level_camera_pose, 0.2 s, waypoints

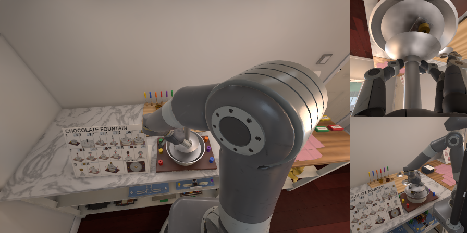R 63 604 423, 52 80 31, -49 -2 87, 40, tips 0 -23 176, 30 106 172, 0 40 178, -30 94 176. Base. Camera 782, 0 71 70, 100 0 0
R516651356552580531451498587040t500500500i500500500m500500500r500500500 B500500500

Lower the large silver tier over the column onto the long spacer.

R516651356552579531451498587041t500498500i500502499m500501500
